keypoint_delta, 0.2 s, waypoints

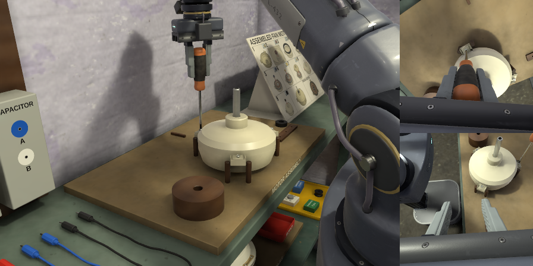R 288 128 913, -40 71 -58, -83 -1 56, 46. L -8 175 848, 0 100 0, 92 0 39, 29. Base. Camera 405, -1 37 93, 100 3 0

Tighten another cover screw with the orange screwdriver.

R500500500500500500500500500 L501504501476500478525500520 B500500500
